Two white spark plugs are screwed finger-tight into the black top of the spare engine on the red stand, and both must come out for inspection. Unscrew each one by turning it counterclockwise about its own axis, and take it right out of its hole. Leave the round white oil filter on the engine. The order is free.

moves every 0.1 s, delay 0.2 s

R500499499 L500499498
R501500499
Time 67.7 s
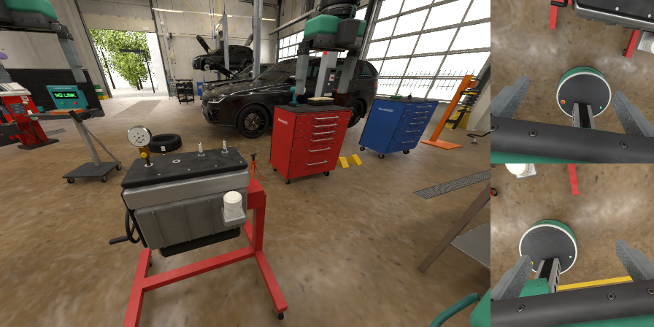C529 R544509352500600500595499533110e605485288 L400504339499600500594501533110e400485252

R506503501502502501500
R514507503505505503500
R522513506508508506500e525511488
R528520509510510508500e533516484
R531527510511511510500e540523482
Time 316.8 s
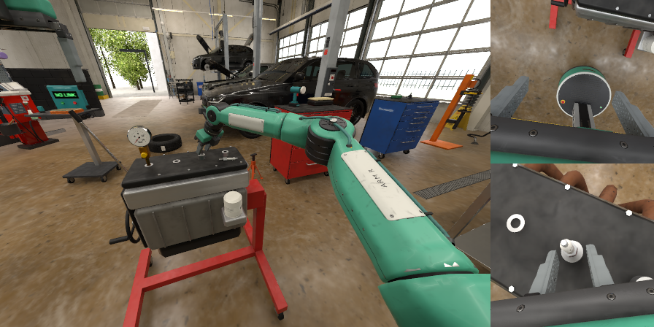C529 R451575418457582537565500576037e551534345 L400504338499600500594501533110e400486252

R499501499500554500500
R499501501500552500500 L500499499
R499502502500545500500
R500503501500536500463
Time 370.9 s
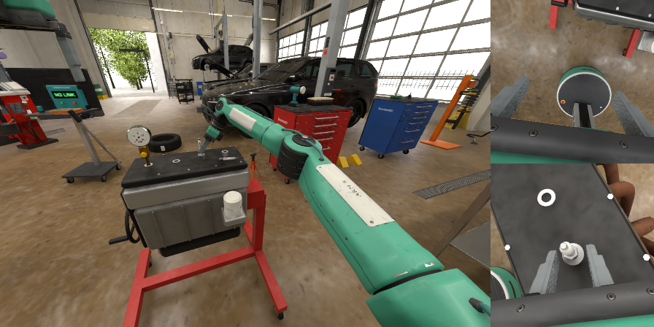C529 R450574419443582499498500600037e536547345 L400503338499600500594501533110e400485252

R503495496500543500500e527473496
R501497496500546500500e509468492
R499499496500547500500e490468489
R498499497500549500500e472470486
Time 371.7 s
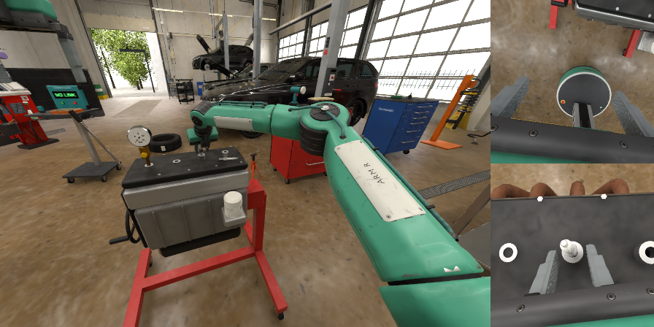C529 R450574418478582553592500538037e542527341 L400504339499600500594501533110e400485252

R501503502500540500500
R502503501500529500463
R502502499500517500500
L503499499
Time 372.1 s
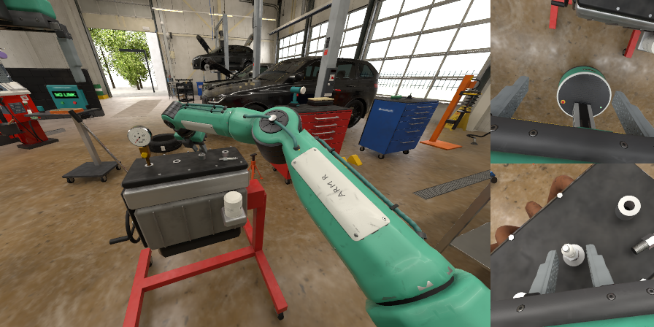C529 R450574419517582555595500470037e516531333 L400504338500600500594501533110e401485252

R502500498500500500500
R502500498500494500500
R501499497500487500500
R501498497499479500500
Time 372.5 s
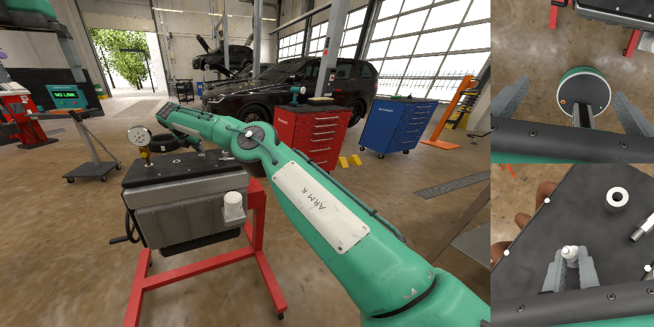C529 R450575419525582552590500456016e508536331 L400504338499600500594501533110e401485252

R501497496499470500500
R502497495499464500500
R502496495499461500500
R502496495499460500500
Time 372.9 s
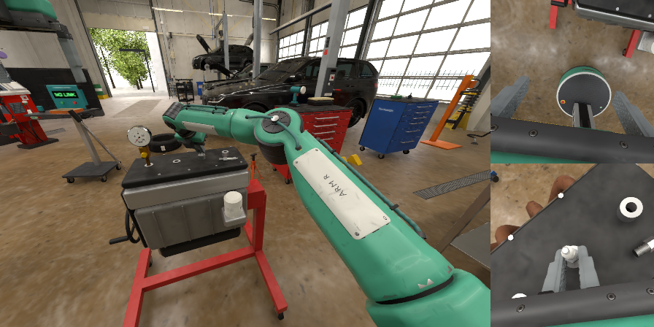C529 R450575419509582557599500484016e523529336 L400504338500600500594501533110e401485252

R503496495500459500500e541511513 L501498497
R503496495500459500500e534516511
R504496495500460499500
R504496496500460499500
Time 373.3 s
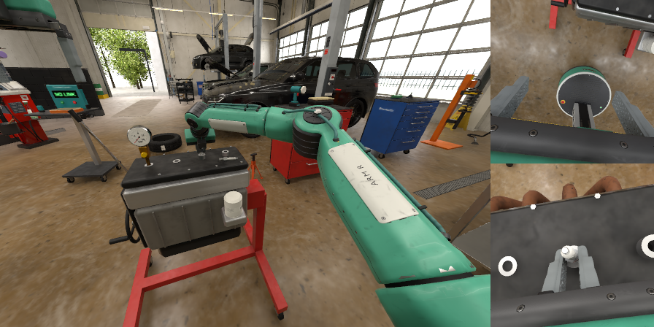C529 R450575418476582552591500542016e544530342 L400504338500600499594501533110e401485251

R505496497500459500500
R505496497500460500500
R504497498500462500500e476521503
R503497499500466500500
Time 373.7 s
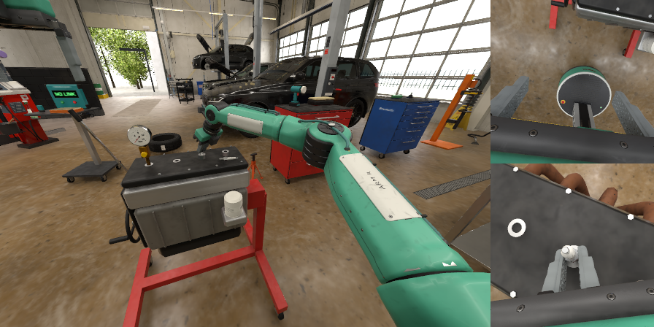C529 R450574418451582530552500586016e552540346 L400504338500600500594501533110e401485251

R503498499501472500500
R503499499501481501500
R503499499500489501500
hold
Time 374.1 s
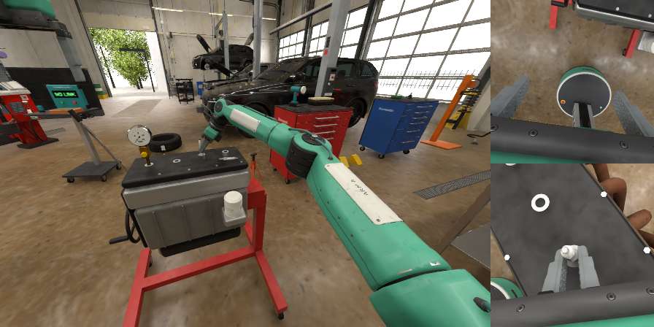C529 R450574418443582502504500600016e540547346 L400504338500600500594501533110e401485251

R503500499500499500500
hold
L502499499
hold
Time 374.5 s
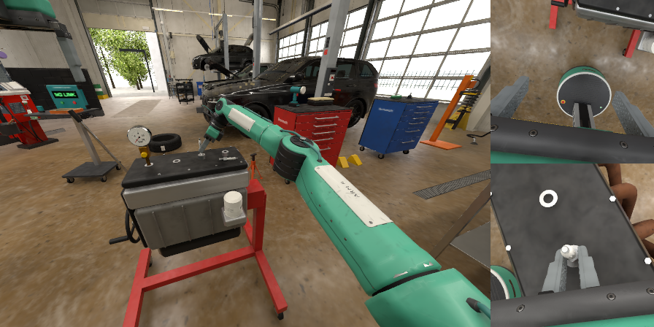C529 R449574418443582496494500600016e533548345 L400504338500600500594501533110e401485252

R503499499500501500521
R504499500500503500500
R504498500501510500500
R504496498501520500500 L501499499
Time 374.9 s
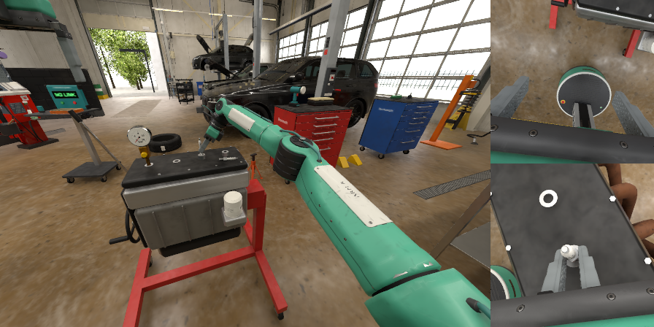C529 R450574418443582497495500600028e533548345 L400504338500600500594501533110e400485252

R504495496500530500500e539488504
R503495496500539500500e532479499
R501497496500545500500e518472494
R500498496500547501500e500470492
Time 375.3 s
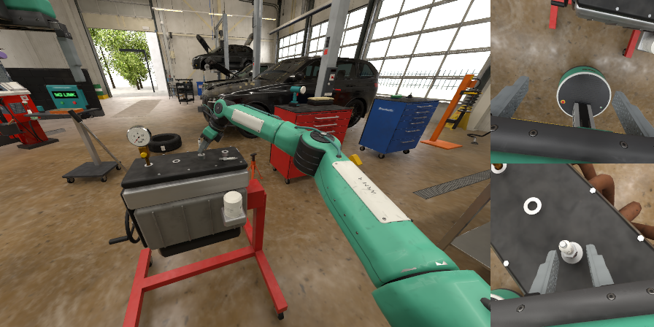C529 R451573418447582521537499593037e550542347 L400504338499600500594501533110e400485252

R499499497499547501500e482471489
R498499498499550500500
R498500498500553499500
R498500499500554499500e435493482
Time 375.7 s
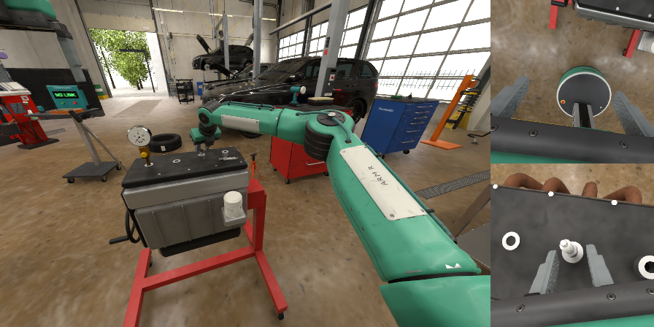C529 R451573418468582547583500556037e549532344 L400503338499600500594501533110e400485252

R499501500500552500500
R500502501500545500500
R501504502500535500463
R502503500500523500500
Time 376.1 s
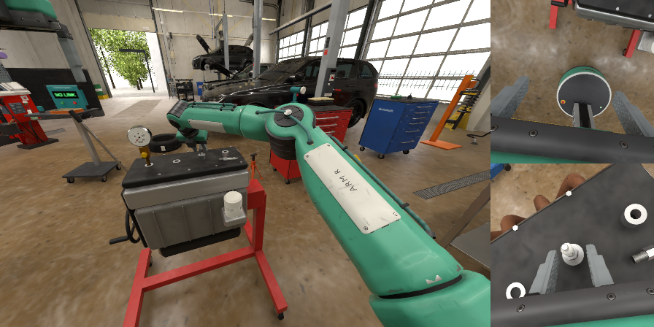C529 R450574418510582557599500483037e526528336 L400504338500600500594501533110e401485252

R502502498500511500500
hold
R501501498499498500500
R501501497499490500500
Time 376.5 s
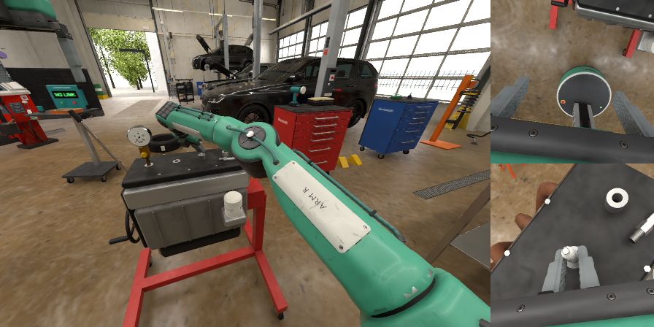C529 R450574419526582552590500456016e508537331 L400504338499600500594501533110e401485252

R501500496500482500500e532482512
R501499496499474500500e542480512
R501498495499467500500e548484514
R502498495498462500500e551492515
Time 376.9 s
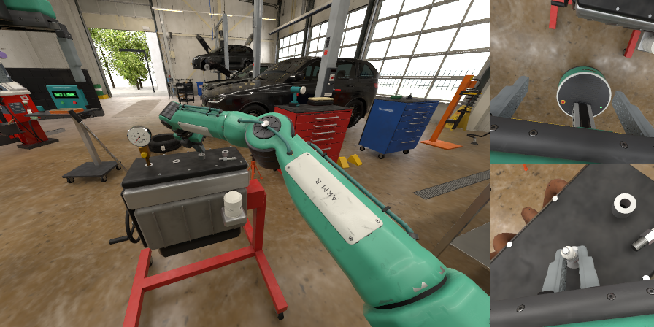C529 R450574419513581557597500478016e520530335 L400504338500600500594501533110e400485252

R502497494498460500500e549500514
R503497494499459500500e544507514
R503497494499459500500
R504497495499459499500
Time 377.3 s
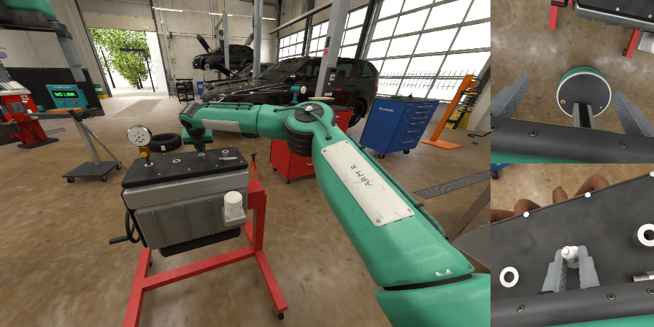C529 R450574418484582556596500527016e537527339 L400504338500600499594501533110e401485251

R504497495500459499500
R505497496500459500500 L501499497
R505497497500460500500e498527508
R505497498500461500500e485523504
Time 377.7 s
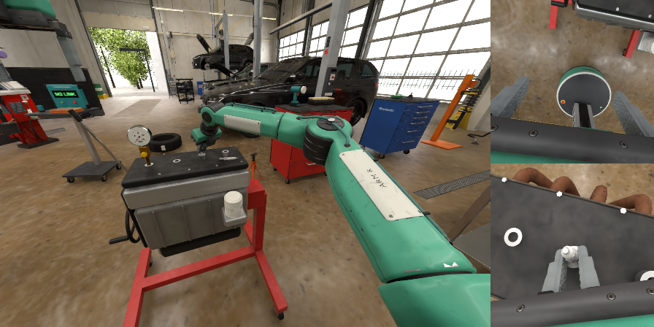C529 R450574418456582537564500577016e551535344 L400504338500600500594501533110e401485251

R504498498500463500500
R504499499500469500500
R503500499501476500500
R503500499501485500500
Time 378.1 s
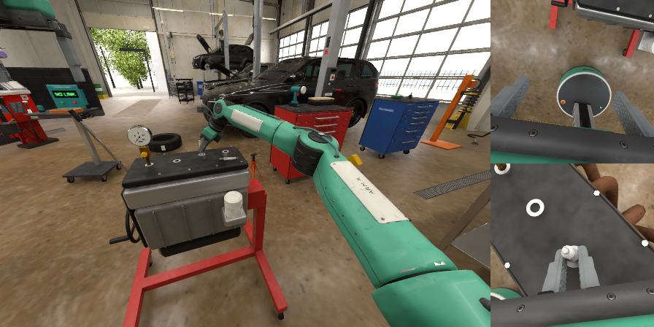C529 R450574418443582507514501599016e546545347 L400504338500600500594501533110e401485251

R504500499500492501521 L502499499
R504500499500499500500
R504499499501504500500
R503497499501514500500 L501499499
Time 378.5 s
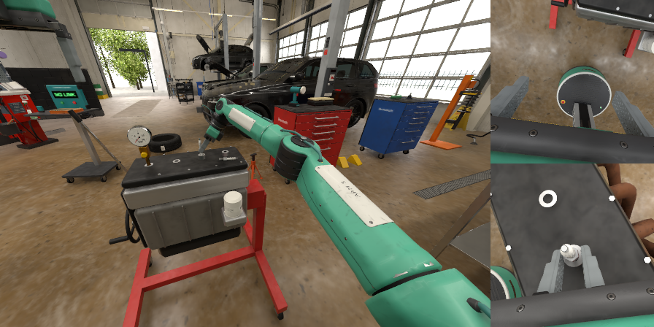C529 R450574418443582497495501600034e534548345 L400504338500600500594501533110e400485252

R504495498500525500500e536492505 L501499499
R503495497500535500500e536483501 L501499499
R503496496500543500500e526475497 L501499498
R501497496500546500500e510470492
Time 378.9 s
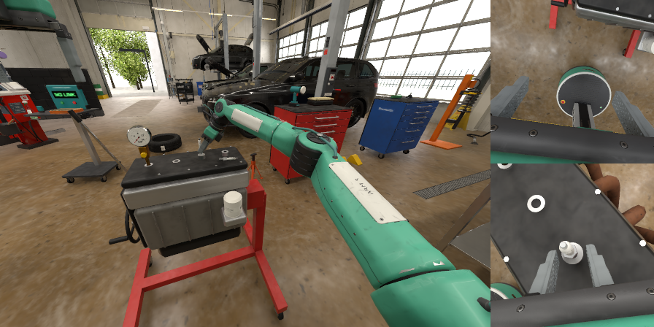C529 R451574418445582512521500598037e544546347 L400504338499600500594501533110e400485252

R499498496500547501500
R498499497500549500500
R498500498499552500500e455477485
R498500499500554500500
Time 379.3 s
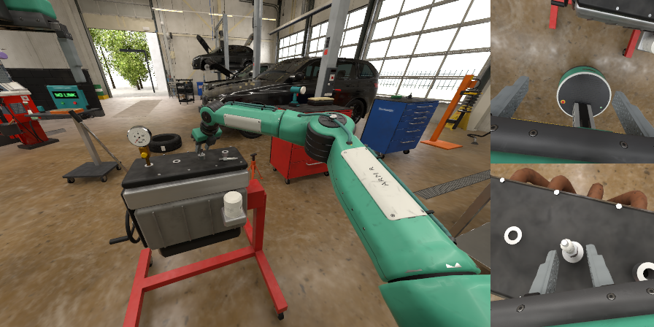C529 R451573418464582545578500563037e551533344 L400504338499600500594501533110e400485252

R499500500500554500500
R500502501500549500500e428516482
R501503502500540500500
R501503501500529500463
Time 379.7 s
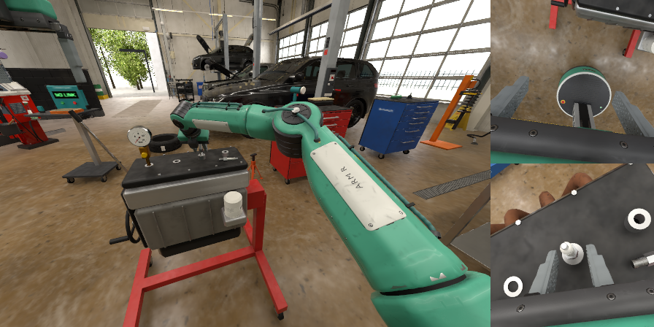C529 R450574418505582557600500491037e530527338 L400504338499600500594501533110e400485252

R502502499500517500500
R502501498500507500500
R502500498500500500500
R501500498500494500500
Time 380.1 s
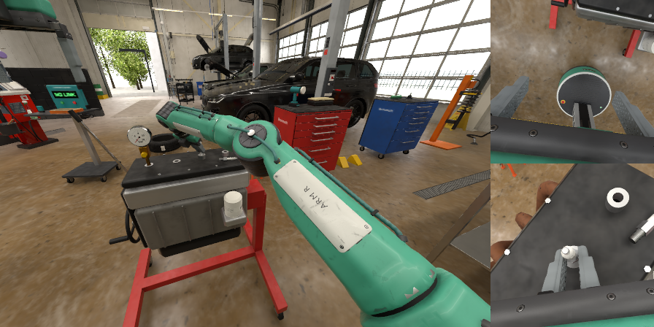C529 R450574419525582552590500456016e509536331 L400504338500600500594501533110e400485252

R501499497499487500500
R501498497499478500500
R501497496499470500500e545480512
R502497495499464500500
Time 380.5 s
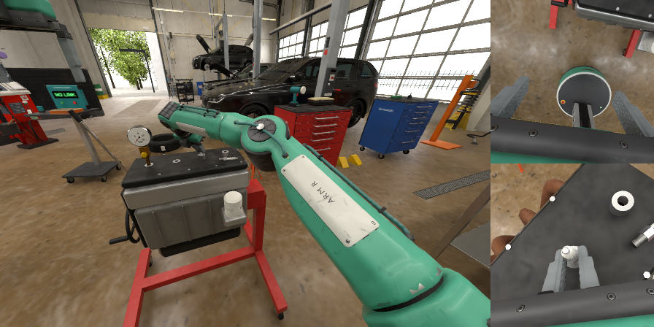C529 R450574419519582555595500468016e513533332 L400504338500600500594501533110e400485252

R502496495499461500500
R503496495499460500500
R503496495499460500500e541510512
R503496495500460500500e533516512
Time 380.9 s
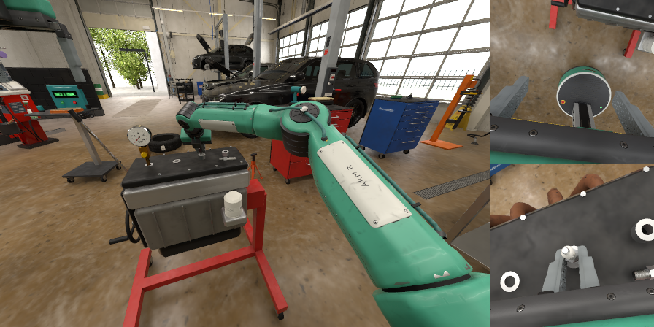C529 R450574418488582556598500520016e534527338 L400504338500600500594501533110e400485251

R504496495500459500500e526523512 L501498497
R504496496500459500500
R505496497500459499500
R505496497500460500500
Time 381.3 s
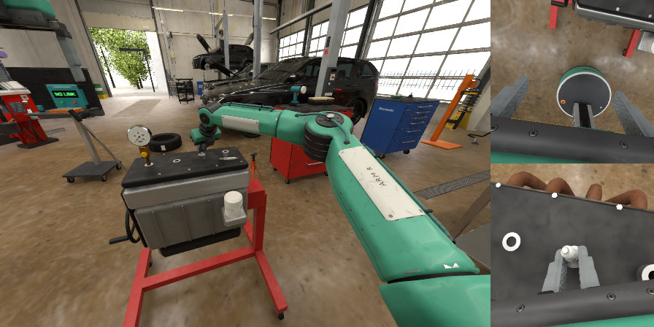C529 R450574418458582540570500572016e550533343 L400503338500600500594501533110e401485251

R504496498500462500500
R504497499501466500500
R503498499501472501500
R503499499501481501500
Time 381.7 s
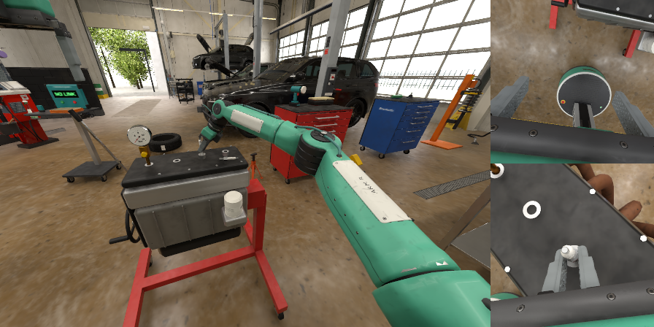C529 R450574418444582511520501598016e547544347 L400503338500600500594501533110e401485251

R503499499500489501500
R503500499500495500500 L502499499
hold
hold
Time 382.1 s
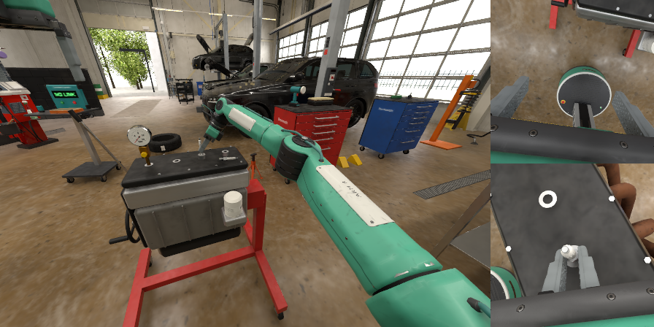C529 R449574418443582497495500600016e535548345 L400503338500600500594501533110e401485252

hold
hold
R504499500500502500521
R504499500500506500500
R504497499501516500500e530494506
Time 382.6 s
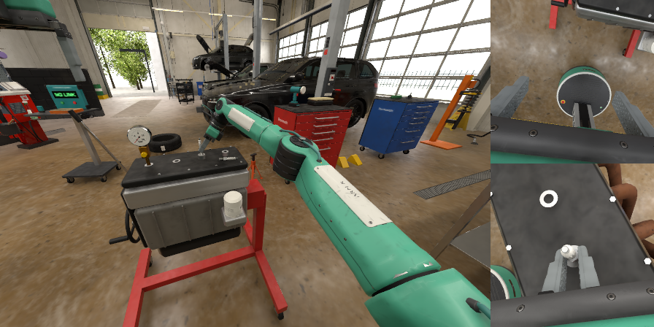C529 R449574418443582497494500600019e534548345 L400503338500600500594501533110e400485252

R504495497501526500500e540488506
R504494496500536500500e537482501
R502496495500543500500e525476496
R500497496500547500500e506470492 L500500499
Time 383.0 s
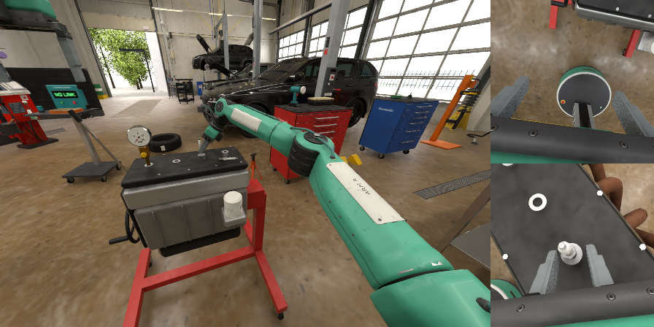C529 R451574419444582510516500599037e545545347 L400504338499600500594501533110e400485252

R499499497499547500500e488469488
R499499497500549501500
R499500498500552500500
R498500499500554500500e439488483
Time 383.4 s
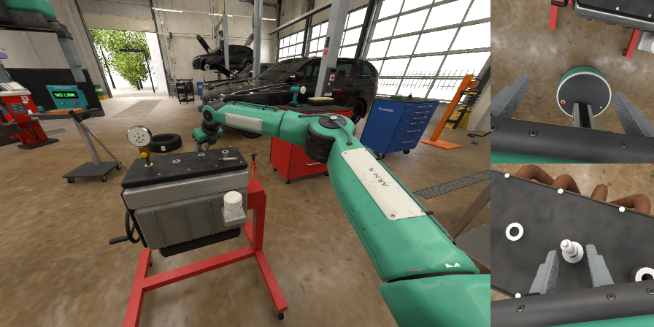C529 R451573418465582545579500561037e547529342 L400504338499600500594501533110e400485252

R498501500500553500500
R499501501500548500500
R501503502500539500500
R502503501500528500463
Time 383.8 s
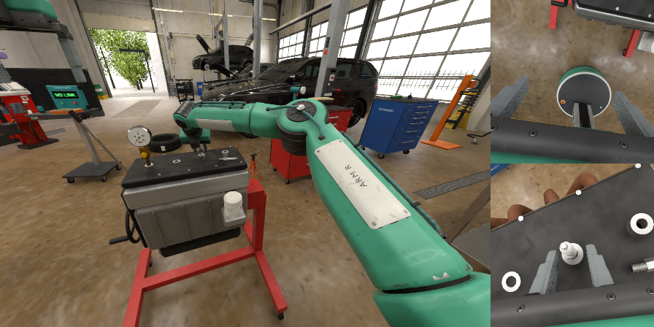C529 R450573418501582558600500498037e529526337 L400504339499600500594501533110e400485252

R502502499500516500500
hold
R501501498500499500500
R501500498499493500500
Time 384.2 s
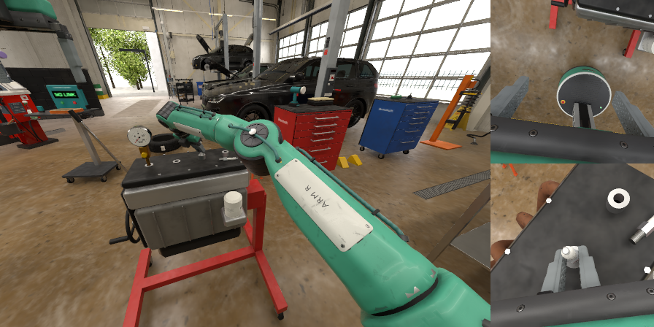C529 R450574419525582552590500456016e509536331 L400504338500600500594501533110e400485252

R501499497499486500500e522486507
R501498496500478500500
R501498495499470500500
R501497495499464500500
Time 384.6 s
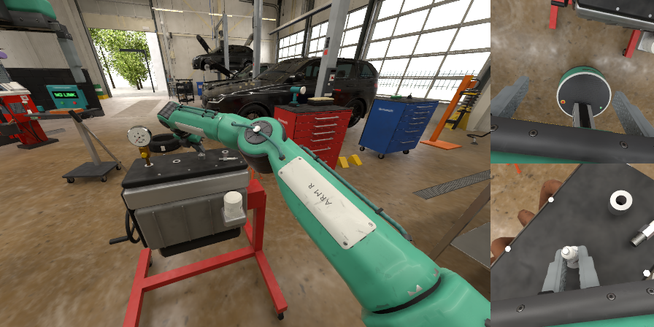C529 R450574419520582554594500465016e513533332 L400504338500600500594501533110e400485252

R502497494499460500500e550494514
R503497494499459500500e546501513
R503496495499459499500
R503496495499460499500
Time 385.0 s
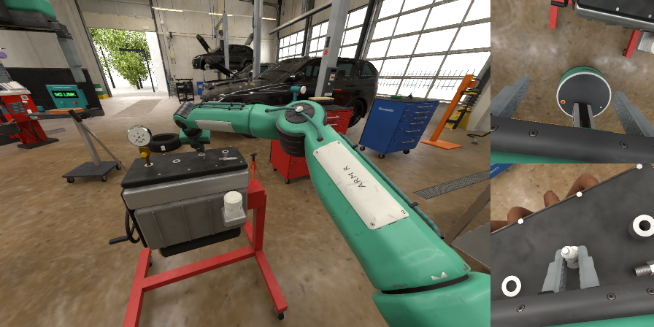C529 R450574419492581557599500514016e534526338 L400504338500600499594501533110e400485251

R504496495499459500500
R504496496500459500500 L501498497
R505496496500460500500e504528509
R505496497500460500500e490525506
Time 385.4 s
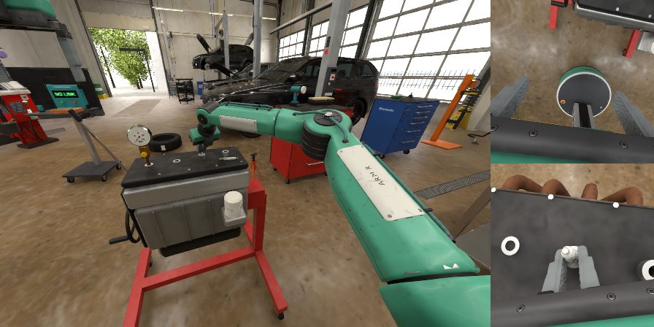C529 R450574418461582542574500567016e550533344 L401504338500600500594501533110e401485251

R504497498500461500500 L502499498
R504498499501466500500
R503499499501473501500
R503499499501482501500
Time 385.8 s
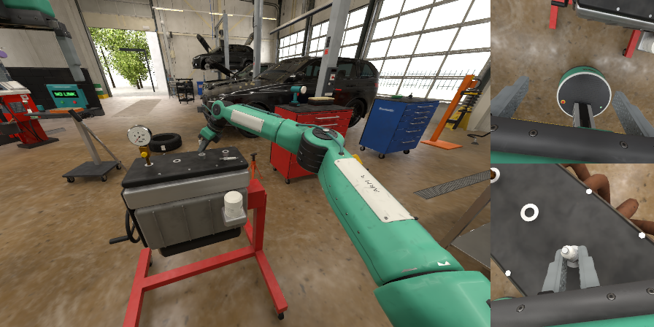C529 R450574418445582513524501597016e547544346 L400504338500600500594501533110e400485251

R503500499500490500500
R504500499500497500521 L502499499
R504499499500502500500
R505498500500510500500
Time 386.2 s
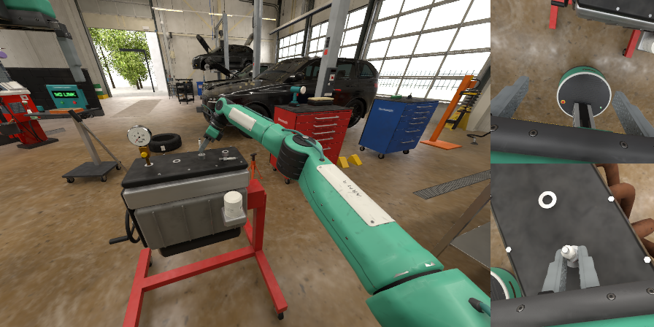C529 R449574418443582497495500600016e534547345 L400504338500600500594501533110e400485252

R504496498500521500500e533494506
R504495497501532500500e540485504 L501499498
R503495496500540500500e532477498
R501496496500545500500e514472494
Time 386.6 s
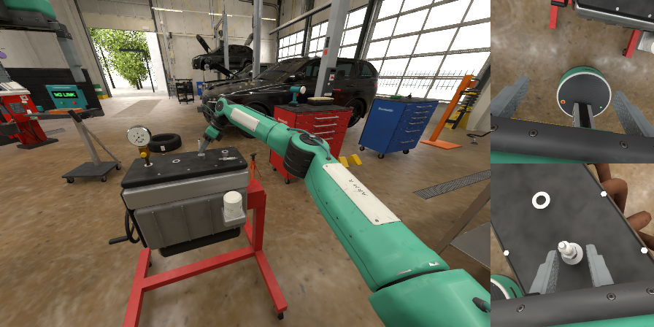C529 R450574418443582506511500599037e543546346 L400504338499600500594501533110e400485252

R500498496500547500500e497469490
R499500497500548500500e480469487 L499500499
R498500498500550500500
R498499498500553500500
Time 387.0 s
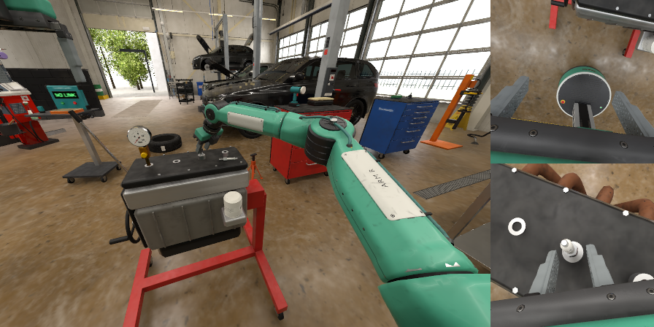C529 R451573418462582542573499568037e549530343 L400504338499600500594501533110e400485252

R498500500500554500500e433495481
R499501501500552500500
R500502501500544500500
R501503501500534500463
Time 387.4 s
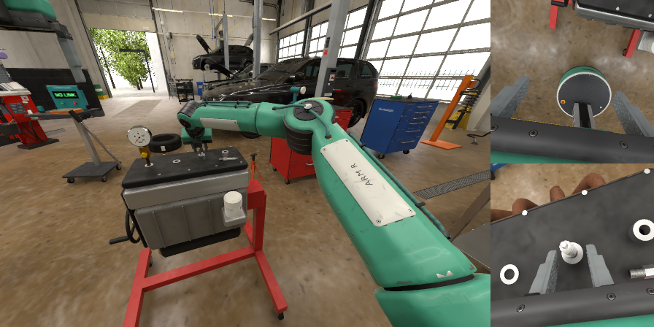C529 R450573418496582557600500508037e532525338 L400504338499600500594501533110e400485252

R502502500500521500500
R502501498500510500500 L503499499
hold
R502500498500497500500
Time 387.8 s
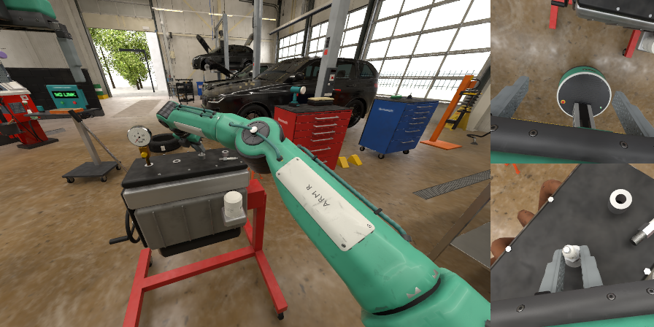C529 R450574419524582552591500458016e509535331 L400504338500600500594501533110e400485252

R501500498500489500500
R501499497500482500500
R501498497499474500500
R501497496499467500500 L501499499
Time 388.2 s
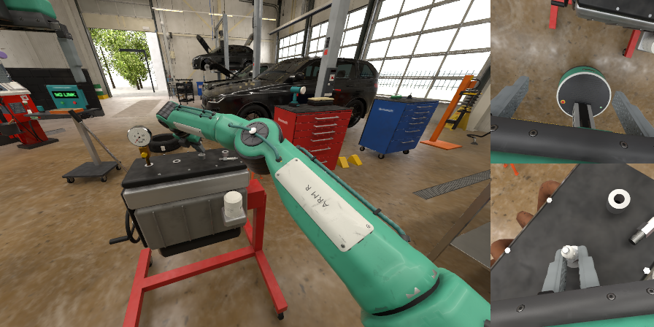C529 R450574419522582553592500462016e511534332 L400504338500600500594501533110e400485252

R502497495499462500500
R502496495499460500500
R503496495499459500500
R503496495499459500500
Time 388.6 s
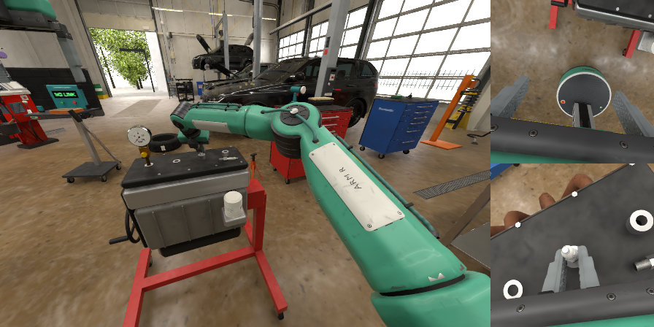C529 R450574418496582558600500507016e532527338 L400504338500600500594501533110e400485252

R504496496500460500500e528521512
R504496496500460500500e519523510
R504496497500460500500e508527509 L501498497
R505496497500460500500e496528508
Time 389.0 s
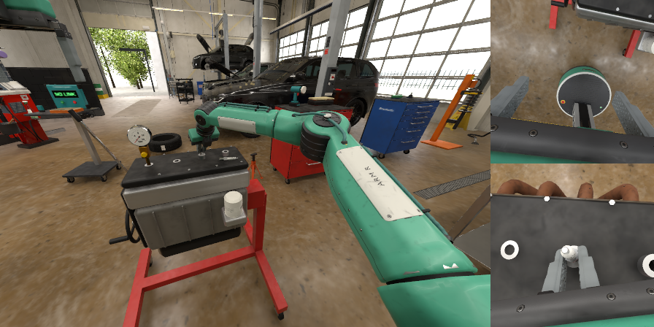C529 R450574418464582545579500562016e549533343 L400504338500600500594501533110e400485251

R504496498500461500500e482525504
R504497499501463500500
R503498499501470500500 L502499498
R503499499501477500500
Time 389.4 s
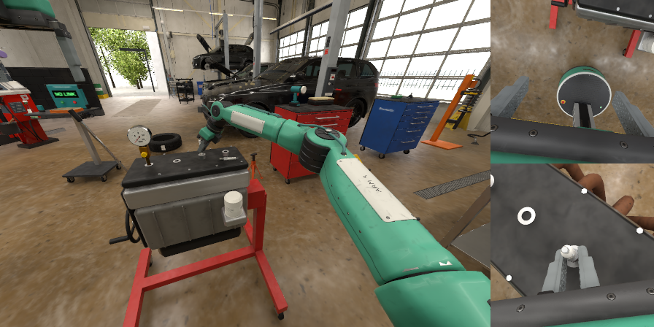C529 R450574418446582517531501595016e549544346 L400504338500600500594501533110e400485251

R503499499500486501500
R503500499500493501500
L502499499
hold
